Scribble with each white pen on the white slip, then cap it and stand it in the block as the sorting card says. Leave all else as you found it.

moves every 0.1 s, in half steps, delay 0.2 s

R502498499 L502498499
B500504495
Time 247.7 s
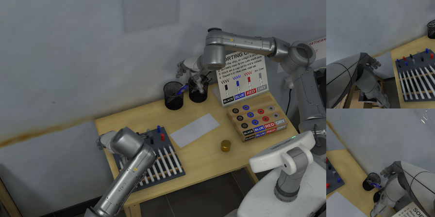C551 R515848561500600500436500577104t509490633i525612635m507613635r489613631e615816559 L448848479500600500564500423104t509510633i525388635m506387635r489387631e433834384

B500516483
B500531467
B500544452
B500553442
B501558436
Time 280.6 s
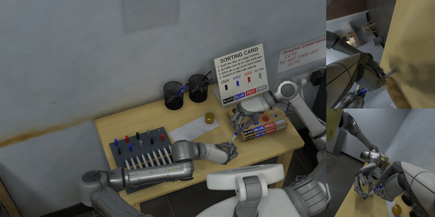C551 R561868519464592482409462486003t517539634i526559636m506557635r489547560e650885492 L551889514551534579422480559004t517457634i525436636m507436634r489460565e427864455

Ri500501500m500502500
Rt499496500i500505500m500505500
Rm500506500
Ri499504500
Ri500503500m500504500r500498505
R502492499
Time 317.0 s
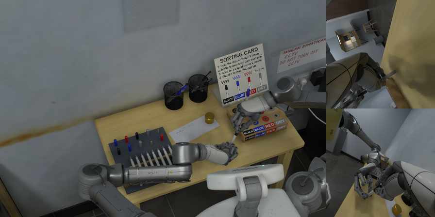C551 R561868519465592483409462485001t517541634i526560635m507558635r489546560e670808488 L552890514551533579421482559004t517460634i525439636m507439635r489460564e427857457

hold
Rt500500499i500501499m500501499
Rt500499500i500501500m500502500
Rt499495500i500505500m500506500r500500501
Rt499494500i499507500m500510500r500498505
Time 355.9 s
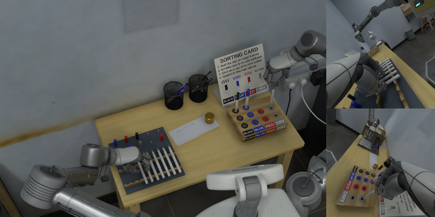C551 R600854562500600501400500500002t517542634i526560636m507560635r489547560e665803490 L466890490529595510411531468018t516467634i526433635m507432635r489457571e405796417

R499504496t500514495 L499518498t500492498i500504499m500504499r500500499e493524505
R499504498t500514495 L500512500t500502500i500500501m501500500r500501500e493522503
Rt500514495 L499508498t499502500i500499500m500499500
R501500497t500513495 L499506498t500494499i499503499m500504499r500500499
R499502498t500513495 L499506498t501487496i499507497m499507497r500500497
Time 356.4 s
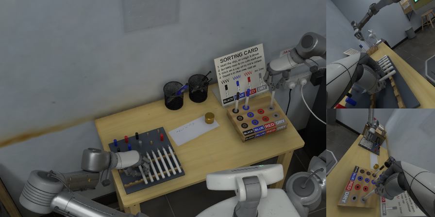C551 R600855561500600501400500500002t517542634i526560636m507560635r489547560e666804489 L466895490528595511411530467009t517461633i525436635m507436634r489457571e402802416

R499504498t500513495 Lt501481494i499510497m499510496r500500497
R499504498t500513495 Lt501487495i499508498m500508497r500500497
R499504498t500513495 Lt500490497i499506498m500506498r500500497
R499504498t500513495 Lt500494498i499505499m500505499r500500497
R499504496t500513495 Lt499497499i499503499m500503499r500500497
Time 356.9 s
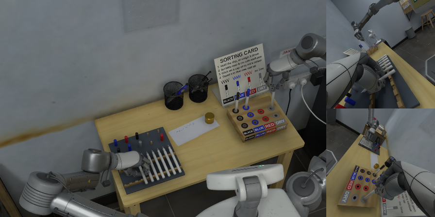C551 R600856561500600501400500500002t517542634i526560636m507560635r489547560e666804490 L466896490529595511411531467005t517458632i525437635m506437634r489457568e402803416

R499502496t500513496 Lt499500500i500501500m500502500r500499497
R499500498t500513496 Lt499501501m500501500
Rt500513496 Lt499503501i500500499r500499499
Rt500514495 Lt499503501i500500499m500499500r500499500
Rt500514495 Lm500501500r500500502
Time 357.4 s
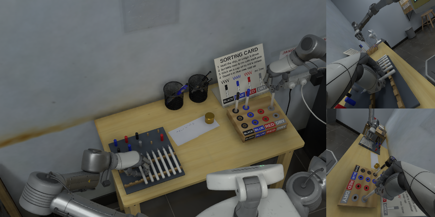C551 R600858561500600501400500500002t517542634i526559636m507560635r489547560e666804490 L466896490529595511411531467007t517459633i525436635m507437635r489456563e402803416

R502500499498500501500t500514495 Lt500494498i499505499m500504498
R503504503497500503500t500513495 Lt501484494i498510497m499509496r500500501
R504506505495500504500t500513495 Lt502477489i498514495m499513493r500499499
R503508503495500504500t500513495 Lt502477490m499513494r500499498
R503508503t500513495 Lt502477490i498513495m499513494r500499497
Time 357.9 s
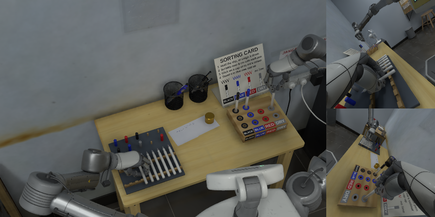C551 R601858562498600499400498500002t517542634i526559636m507560635r489547560e666805490 L466896490529595511411531467005t517458632i525437634m507437634r489456565e402803416

R503510501498500501500t500513495 Lt502478490
R502514499498500501500t500513495 Lt502478490r500499498
R499516498t500513496 Lt502478490
R499516498t500513496 Lt501478490
R499516496t500513496 L499500498t501478490
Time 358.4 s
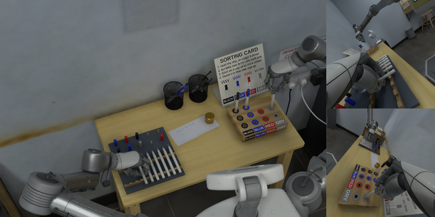C551 R602862562496600496400496500002t517542634i526559636m507560635r489547560e666807491 L466896489529595511411531467004t517458632i525437634m506437634r489454561e402803416

R499510496t500513495 L499484498t501478490m500513494e497504493
R499502498t500513495 L503464501499498498500t501478490e497498486
Rt500513495 L526454516494496496500t501478490e502498506
Rt500513495 L557454533486492493500t501477490e510504537
Rt500513495 L581462551478488489500t501477490e523504568
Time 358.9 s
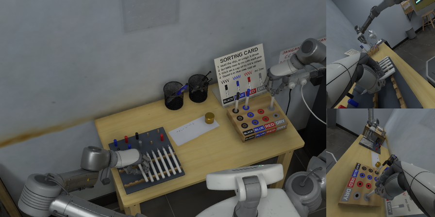C551 R601865562496600496400496500002t517542634i526559636m507560635r489547560e666808492 L467892490529595511411531466004t517458632i525437634m506438634r489454561e401803414

Rt500513496 L596466563473486487500t501477490
Rt500513496 L603468568473486487500t501477490m500512495
Rt500513496 L604470570473484487500t501477490
Rt500513495 L602470571473484487500t501477489
Rt500513495 L602470571475484486500t501477489
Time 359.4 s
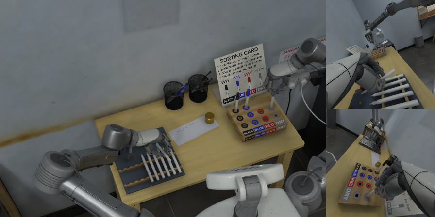C551 R601865562496600496400496500002t517542634i526559636m507560635r489547560e666808492 L490882505538592493419530450004t517458632i525437634m507438634r489454561e409801432

Rt500513495 L601472574475484486500t501477489
Rt500513495 L599474574475482486500t501477489
Rt500513495 L597476575473482487500t501477490
Rt500513496 L593480575473484487500t501477490m499512494
Rt500513496 L576500566476484488500t501477490
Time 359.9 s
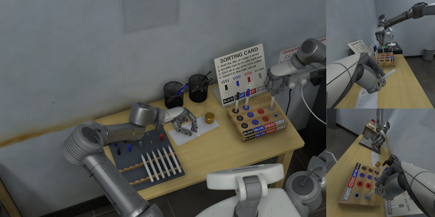C551 R601865562496600496400496500002t517542634i526559636m507560635r489547560e666807492 L518875524551583477430523432004t517458632i525438634m507438634r489454561e428800455

Rt500513496 L556526553478484489500t501477490
Rt500513495 L532542537483486490500t501477489
Rt500513495 L515544522485490491500t501477489
Rt500513495 L504530511491492495500t501477489
Rt500513495 Lt501477490
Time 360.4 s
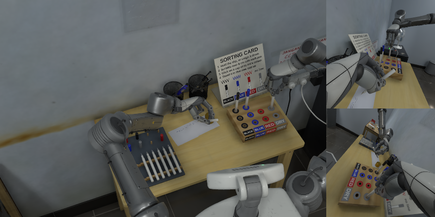C551 R601865562496600496400496500002t517542634i526559636m507560635r489547560e666807491 L534879539561571466441514421004t517458632i525438634m507438634r489454561e446806470

Rt500513496 L499500498t501477490
Rt500513496 Lt501477490
Rt500513496 Lt501477490
Rt500513495i499493497 Lt501477490
Rt500513495 Lt501477490
Rt500513495 L497498497t501476490
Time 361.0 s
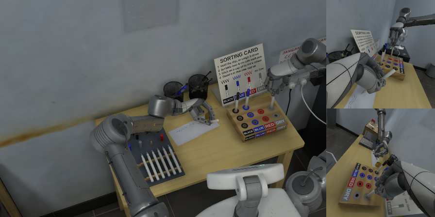C551 R601865562496600496400496500002t517542634i526559635m507560635r489547560e666807491 L535882540563570466443512419004t517459632i525438634m507438634r489454561e447810472

Rt500513496 Lt501476490i498512496
Rt500513496i498494498 Lt501476489
Rt500513496 Lt501476489
Rt500513495m499493496 Lt501476489
Rt500513495 Lr500503502
Rt500513495i498493497
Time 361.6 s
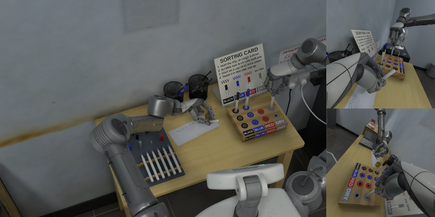C551 R601865562496600496400496500002t517542634i526559635m507560635r489547560e666807491 L534882540563570466443512419004t517458632i525438635m507438634r489454561e447810471

Rt499512496 Lr500503502
Rt499512496 Lr500503502
Rt499512495m500494497 Lr500503502
Rt499513495 Lr500503502
Rt499513496
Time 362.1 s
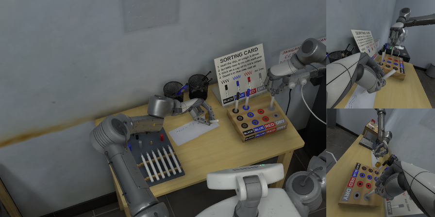C551 R601865562496600496400496500001t517542634i526559635m506559634r489547560e666807491 L534882540563570466443512419004t517458632i525438635m507438634r489458563e447810471

Rt499513496
Rt499513496
Rt499513495
Rt499513495
Rt499513495
Rt499513496
Rt499511497i499494498
Rt500505498i499497499m500497499 L499504498500502500500
Rt500500499i500501500m500501500 L500516500500504500500
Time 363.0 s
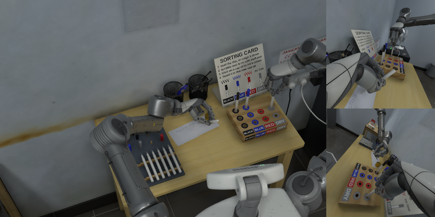C551 R601865562496600496400496500001t517542634i526559635m507560634r489547560e666807491 L534882540563570466443512419004t517458632i525438635m507438634r489461565e447810471

L501522497
Rt500499500i500501500m500501500 L501520493
Ri500501500m500501500 L497512486
Rt500498500i500502500m500502500 L491504482
Rt499495500i500506500m500506500r500499502 L485500484
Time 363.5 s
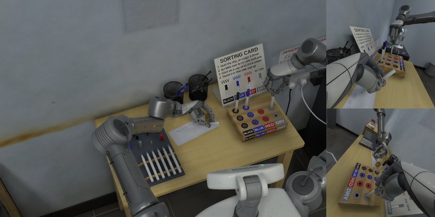C551 R601865562496600496400496500005t517540634i526561635m507561635r489547560e666807491 L535886540563570465441512420004t517458632i525438635m507438634r489461565e447813473

Rt499491500i500509500m500510500r500498505 L483498490
Rt498489500i500511500m500511500r500499506 L481498495
Rt498491500i500509500m500508500r500499506 L479500496
R499488498r500499505 L481500490
R499474496r500498504 L485498484e494496496
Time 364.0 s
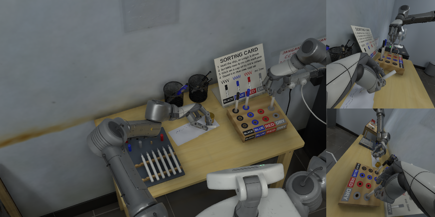C551 R601865562496600496400496500023t515531634i526570635m507571635r489545565e666807491 L531887537563570465442512420004t517458632i525438635m507438634r489461565e444813471

R499464496r500499503 L486498482e493494494
R499460496e492484501 L488498481
R499460498 L485500484
R499464498 L481498490
R499476498 L480500493
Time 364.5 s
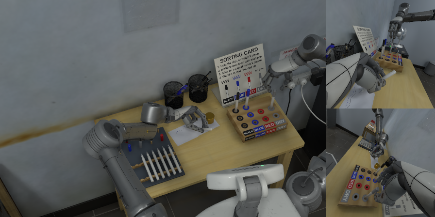C551 R602859562496600497400496500033t515526634i526575635m507575635r489543571e666805491 L527887534563570465442512420004t517459633i525438635m507438634r489461565e440812468

L481498495
L482500492
R499498496 L486498486
L488498481
L487498479
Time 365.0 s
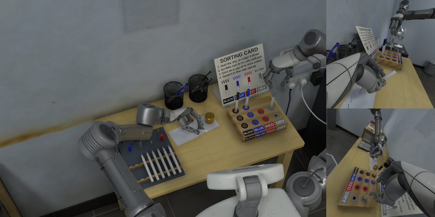C551 R602854563496600496400496500033t515526634i526575635m507575635r489544571e665804491 L523887532563570465442512420004t517459633i525438635m507438634r489461565e437811466

L485500484
L480498493
L479498496
L479500496
L481500490
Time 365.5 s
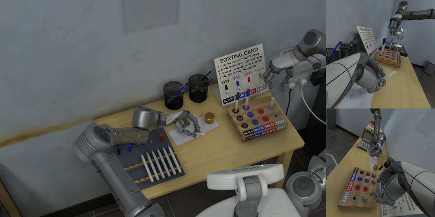C551 R602854562496600496400496500033t515526634i526575635m507575635r489544571e665804491 L519887529563570465442512420004t517459633i525438635m507438634r489461565e434811464

L485498484
L488492486
L487484490
L491474489
L501464482
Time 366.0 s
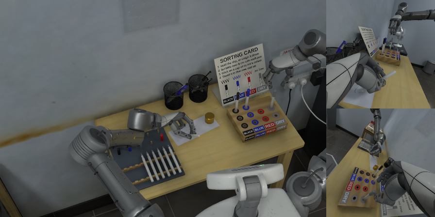C551 R601854562496600496400496500033t515526634i526575635m507575635r489544571e665804491 L515887527563570465442512420004t517459633i525438635m507438634r489461565e431810461

L509462475
L513464473
L509476479
L504486490
L500494496
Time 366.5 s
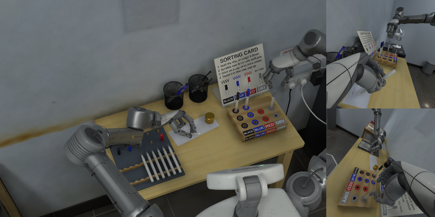C551 R602854562496600496400496500033t515526634i526575635m507575635r489544571e665804491 L515879522563570465442512420004t517459633i525438635m507438634r489461565e429803457

hold
hold
L507494495512506502500
Rt501504500i500496500m500497500 L516490491526514507500
Rt500503500i499499500m500499500 L526486490541520510500
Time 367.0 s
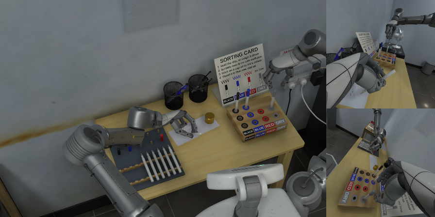C551 R602854562496600496400496500033t515526634i526575635m507575635r489544571e665804491 L516877521562570465441513420004t517459633i525438635m507438634r489461565e428802456

Rt501508498i499496499m500497499r500500498 L532484487552524511500
Rt500501500i500498500m500499500r500500501 L536482483562528514500
R494498496t500502500i500498500r500500501 L538482482564530515500
R476498488t500506499i500497500m500497500r500500498 L538482482566530514500
R451498481500498500500t500498500i500501500m500501500r500499500 L538488482566530514500
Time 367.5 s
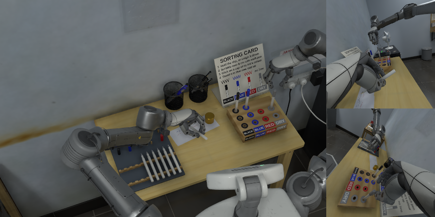C551 R602854562496600496400496500025t515531633i525571635m507572634r489544571e665804491 L524874520548587489424536446004t517459633i525438635m507438634r489461565e426805455

R423496470502496499500t500503500i500498500m500498500r500500499 L538496482566532514500
R401496462502494499500t499495502i500502501m500501501r500500502 L538504482564532515500
R388496457502494499500t499497501 L536510481564532515500
R380496454500494500500i500501500r500500501 L536516481566532514500
R377496452501494502500t500499500e451484535 L536520483566530514500
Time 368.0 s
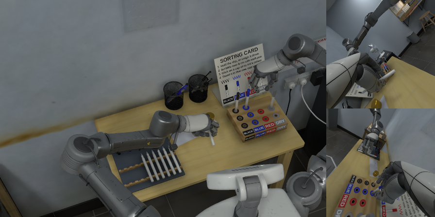C551 R584854556497600497400497496023t515532634i525571636m507571635r489543571e662802493 L534873517538587531409541495004t517459633i525438635m507438634r489461565e423813455

R375498453501494502500 L536520483564530515500
R376504455503494501500 L534520484564532515500
R376512459503492501500 L534522484564532515500
R375524464503490501500 L533524487564530515500
R378534469502490499500 L533524487562530514500
